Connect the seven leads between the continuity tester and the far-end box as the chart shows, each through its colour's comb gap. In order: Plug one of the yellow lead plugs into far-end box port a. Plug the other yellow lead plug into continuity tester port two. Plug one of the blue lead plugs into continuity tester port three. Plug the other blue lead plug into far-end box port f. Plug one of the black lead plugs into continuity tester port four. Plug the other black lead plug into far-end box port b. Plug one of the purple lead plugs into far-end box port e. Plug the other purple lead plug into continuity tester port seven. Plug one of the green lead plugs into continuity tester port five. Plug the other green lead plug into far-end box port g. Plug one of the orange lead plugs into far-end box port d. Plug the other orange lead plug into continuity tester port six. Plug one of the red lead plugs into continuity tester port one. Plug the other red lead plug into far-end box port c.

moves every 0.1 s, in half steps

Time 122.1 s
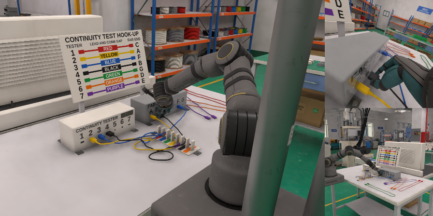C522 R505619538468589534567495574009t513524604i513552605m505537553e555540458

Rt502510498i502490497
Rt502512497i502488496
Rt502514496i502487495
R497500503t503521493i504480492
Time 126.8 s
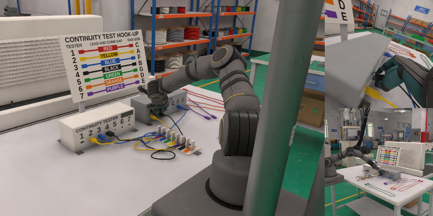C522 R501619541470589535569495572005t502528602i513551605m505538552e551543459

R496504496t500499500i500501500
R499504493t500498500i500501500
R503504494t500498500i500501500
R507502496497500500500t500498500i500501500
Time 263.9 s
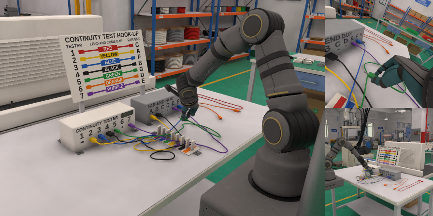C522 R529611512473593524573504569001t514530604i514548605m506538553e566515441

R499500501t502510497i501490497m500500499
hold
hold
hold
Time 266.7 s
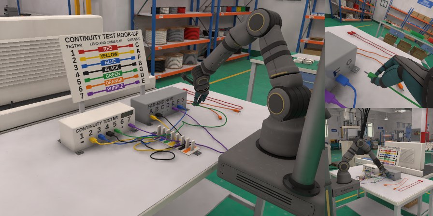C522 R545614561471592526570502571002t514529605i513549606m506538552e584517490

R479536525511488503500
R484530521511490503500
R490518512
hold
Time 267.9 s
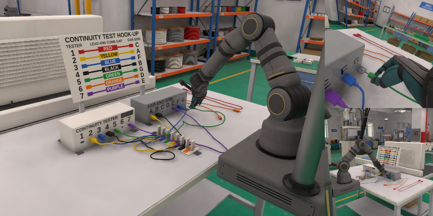C522 R542619564468590530567499575002t514529605i513549606m506538552e581520493

hold
hold
hold
R491500508500500503500
R482500516500498506500
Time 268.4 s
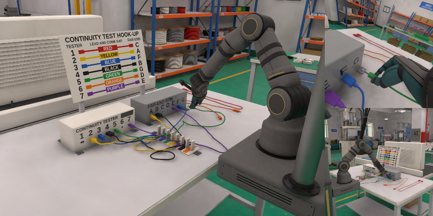C522 R542619565468590530567499575002t514529605i513549606m506538552e581521494

R475500523498498507500
R476500524498498507500
R484500518
hold
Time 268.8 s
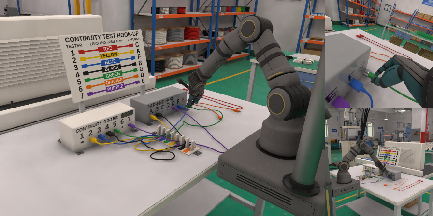C522 R538619568465589529566502575002t514529605i513549606m506538552e580522496

R496498504501500501500
hold
R500500500
hold
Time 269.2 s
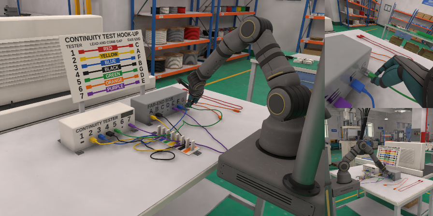C522 R538619569464589529566502575002t514529605i513549606m506538552e580523496

hold
R497500503
R496500504
R493500507499498501500
R492500510
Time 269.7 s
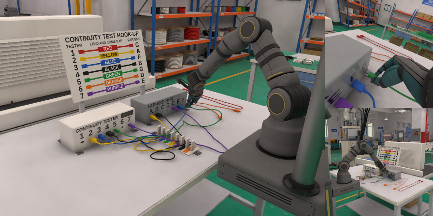C522 R538619569464589529566502575002t514529605i513549606m506538552e580523496

R492500510500498503500
R492500510500500503500
hold
hold
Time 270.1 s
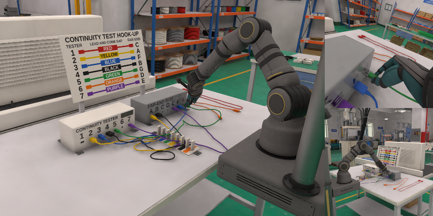C522 R537619570463588529566503575002t513529605i513549606m506538552e580524497

Rt501511496i502488495
Rt501514495i502486494m500500501
Rt502516494i503484493
Rt502518493i504482492
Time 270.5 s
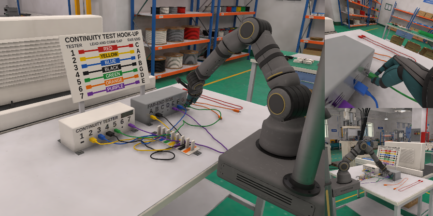C522 R536619570463588529566503575001t513530604i513548605m506538553e580524497

R497500503t503525489i505476488
R493500504t503526488i505474486
R490500507500502500500
R487500507
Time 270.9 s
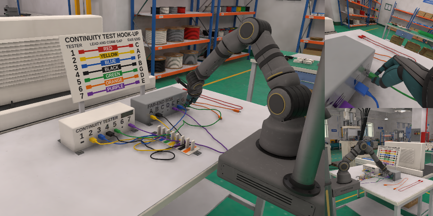C522 R536619571463588529566503575000t513530604i514548605m506538553e579524497

R485500508i505474486
R484500506500502500500
R483500508
R480500508500502500500
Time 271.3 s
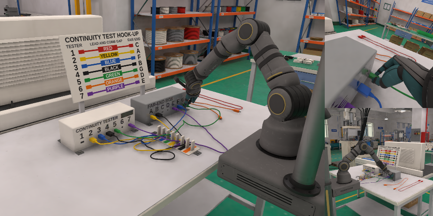C522 R535619571464589529567503574000t512530604i513549605m506538553e579525498

R478502509
R477502510t506525488
R477502510501500501500
R477502513
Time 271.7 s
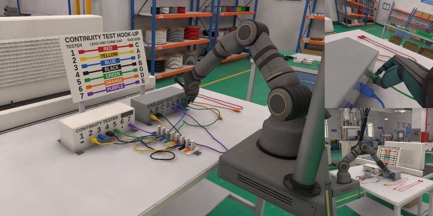C522 R534619572464589530568503573000t509531604i513549605m506538553e578526498

R480502513t509525488
hold
Rt506526487
hold
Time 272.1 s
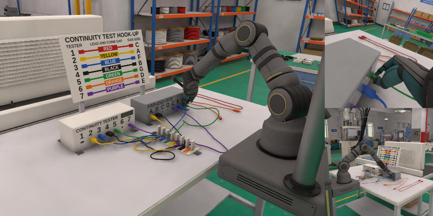C522 R533619573464588530568503573000t508531603i513549605m506538553e577527499

hold
hold
R496502501499496501500t506520492i504480491
R504502496499494501500t502507498i501493498
R513502491t500499500i500501500
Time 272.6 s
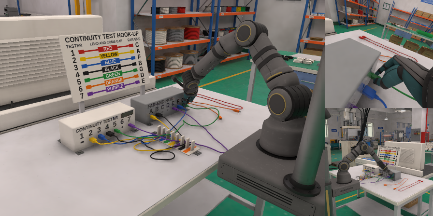C522 R533619573464588529568503574000t508531603i513550605m506538553e578527499

R519500488500494500500t500499500
R517498489t499498500i500501500
R515490492t500498500i500501500
R509480495t500495500i499505500m500500501
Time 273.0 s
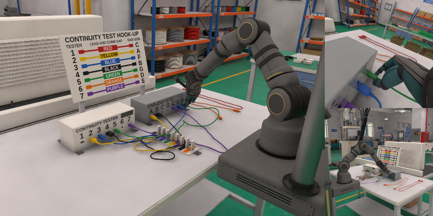C522 R535619571463588528566503575005t508528604i513552606m506538553e579524497

R510472493500498500500t503495500i500504499m500501503
R522464483500492500500i500503500m500499504
R535458476500482500500t503498501i500501500m500498507
R545464475500462500500
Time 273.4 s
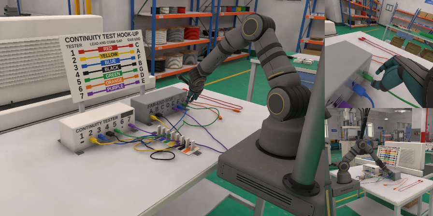C522 R538614569462588527563503577011t511523604i513556605m506537558e582520494

R548474481501444499500t502500500m500501503
R546488488501430499500m500500502
R544498489499422499500t501500500
R542506489497418497500
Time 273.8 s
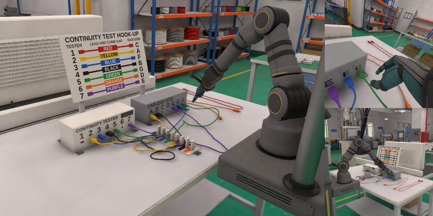C522 R544610567456588518540501592011t512523604i513556605m506537561e590514489

R542508489497418497500
R541506492499418499500
R541500495500418500500
R540494499501418501500
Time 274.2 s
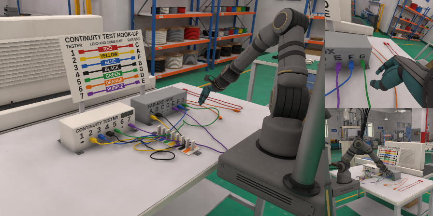C522 R550612564455589496497503600011t512523605i513556605m506536562e610518494

R540494499503418503500e625566530
R538496500503418503500e599570528
R537498499503418503500
R536500497503416503500
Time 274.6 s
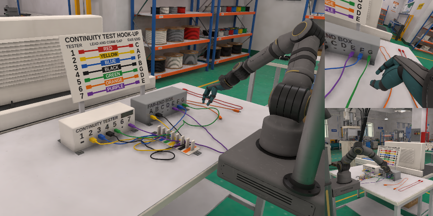C522 R557612562463589476449502586011t512523605i513556605m506536562e627527498

R537500496501418501500
R536502494501418501500
R536502494501418501500
R534504493501418501500
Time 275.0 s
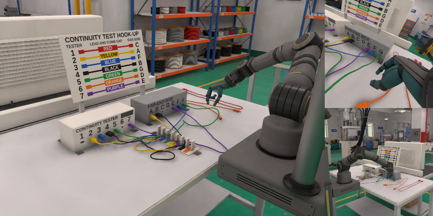C522 R563612561476590463417501556011t512523605i513556605m506536562e631538504

R533504492500418500500
R533504492500418500500
R532502490500422500500
R527502491500434500500
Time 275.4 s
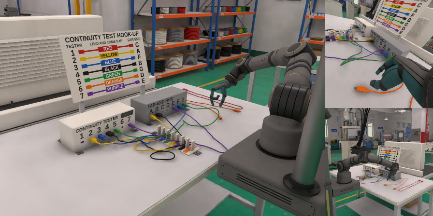C522 R569613560493590457401500515011t512523605i513556605m506536562e627546511

R523500493500448500500
R514500495500468500500
R506500497
hold
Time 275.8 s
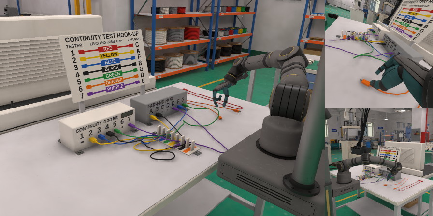C522 R572613559503590457400499493011t512523605i513556605m506536562e624550514

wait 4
R497500500
hold
hold
R499514493500498500500
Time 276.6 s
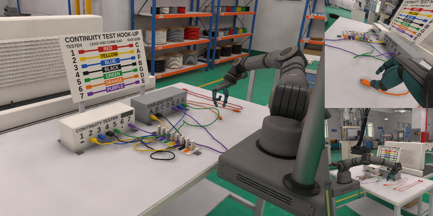C522 R572613559503590457400500492011t512523605i513556605m506536562e623550514

R501530486
R502552482
R502562479
R501560483
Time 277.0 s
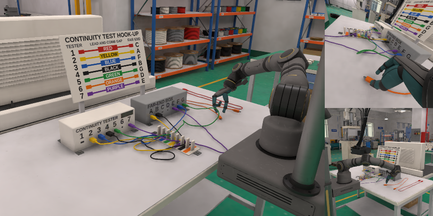C522 R572621556504590456400500491011t512523605i513556605m506536562e625552514

R500550489
R500532494
hold
hold
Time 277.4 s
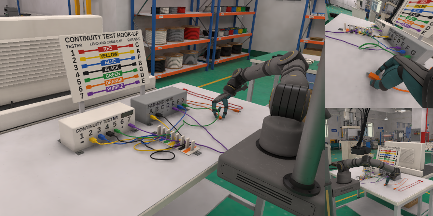C522 R573625555503590457400500491011t513523604i513556605m506536562e625554514

hold
Rt500505500i500495500
hold
Ri501495500
Rt499505500i501494500
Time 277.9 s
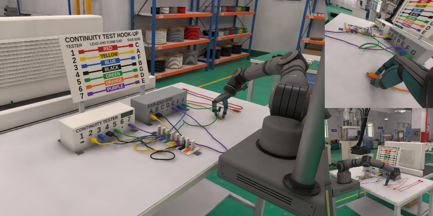C522 R573625555504590457400500491006t514526605i513552606m506536562e625554514

R499502501500498500500t499505500i501494500
Rt499506500i500494500
Rt499506498i500495498
Rt500515494i502487494m500500498
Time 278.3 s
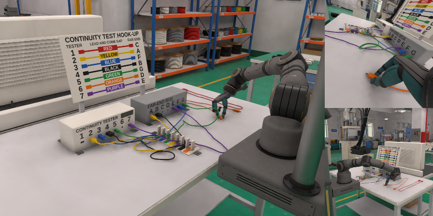C522 R573625555504590457400500490002t514527605i513548606m506536562e625554515

Rt501522490i504480489m500500497
R499502499t501523490i504479490
Ri504479490m500500497
hold
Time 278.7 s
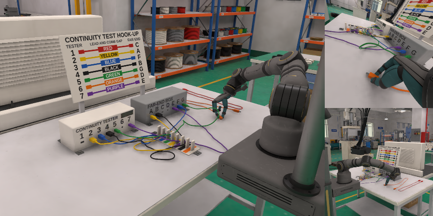C522 R573626555504590457400500490000t514529604i514547605m506536559e625554515

Rm500500497
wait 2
R499482501m500500498
R499462501
R497436500500504500500t500519493i503481492m500500498
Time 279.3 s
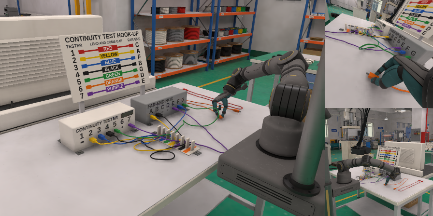C522 R573624555504590457401500490000t514529604i514548605m506537555e625553514

R494422497500510500500t500512496i502487495m500501498e514458482
R483426494500528500500t500509497i501489496
R472440490500548500500t501510497
R461464487500568500500
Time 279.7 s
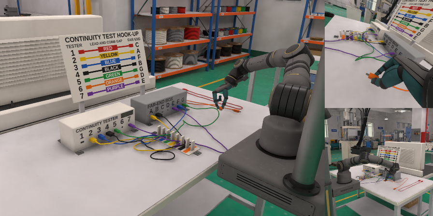C522 R571614555501590457400500498002t513528604i513548605m506537553e628546510

R455482484499578501500
R453494481499584501500t501513496i502487495
R451500479500586503500t502515495i503485494
R451502479501586501500t502517494i503483493
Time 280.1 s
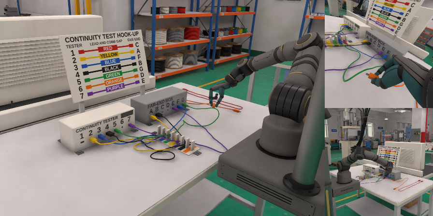C522 R563611552481590461410500543002t513529604i514548605m506538553e632535501

R450502481501586501500t503519493i504481492
R450502481501586501500t503521492i503479490
R449502479501586501500t503522491
R450502478501586499500
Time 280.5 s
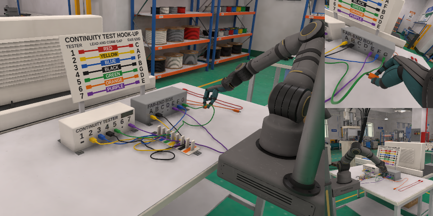C522 R554611549465590474438499579001t513529604i513547605m506538553e630525494

R450502478501586499500
R450502478501586499500
R449502479503586500500
R447500481504586499500
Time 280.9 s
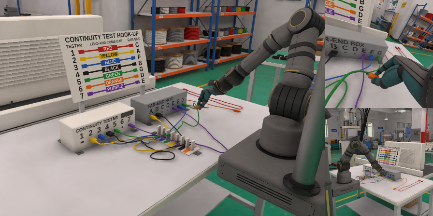C522 R546611546457590492480499598001t513529604i513548605m506538553e615515489

R447498481504586499500e383476482
R447498481504586499500e402496500
R446500479501586499500e421516526
R443504479500586497500e423536546
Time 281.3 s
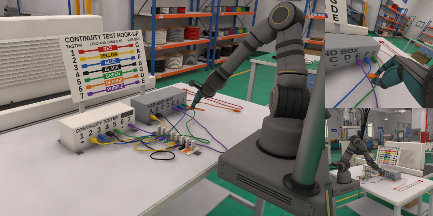C522 R538611544458590514526497596001t513529604i513548605m506538553e599513487

R439510480499584496500e418552561
R434526493499574496500
R432540505499560496500
R444546516500538497500
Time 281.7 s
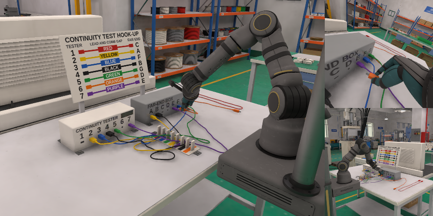C522 R528614543469590529563497577001t513529604i513548605m506538553e586522497

R458540519500520500500
R478526515500508500500
hold
Rt503515494i503484493
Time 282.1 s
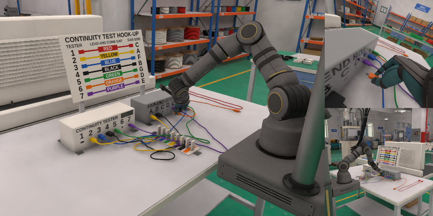C522 R523619546472591531570497571001t513529604i513548605m506538553e580529502

Rt503510497i502490496
hold
hold
R490500509500502503500
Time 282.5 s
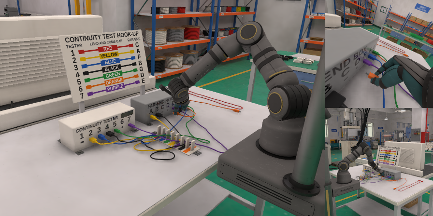C522 R523619546472591531570497571002t514528605i514548605m506538553e579529502

R479500519498506504500
R473500524498508504500
R475498526498510504500
R484500518
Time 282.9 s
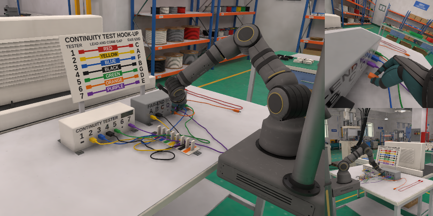C522 R520619549471590532573499569002t514528605i514548605m506538553e577532503

R491498511
hold
hold
hold
R500500503500496503500
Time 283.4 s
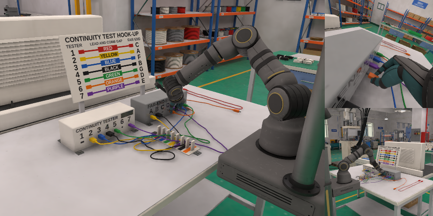C522 R518619550471590532574500567002t514528605i514548605m506538553e577533504

R498500504500492503500
R497500506499490501500
R495500507
R495500507499496501500
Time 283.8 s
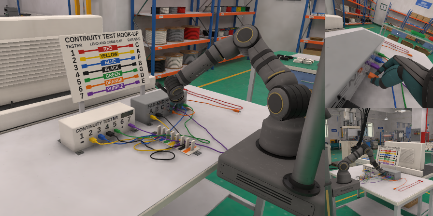C522 R518619551469590531571500571002t514528605i514548605m506538553e578532504

R494500508
hold
hold
Rt502513496i502488495
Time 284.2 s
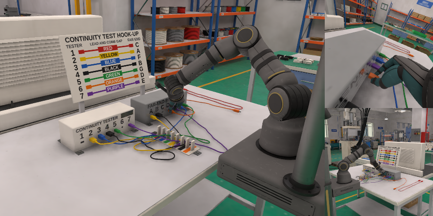C522 R517619551468590530571501571002t513528604i514548605m506538553e578533504

Rt502515495i502485494
Rt503517494i503483493
Rt503519493i503481492
R497500503t504526488i505475487
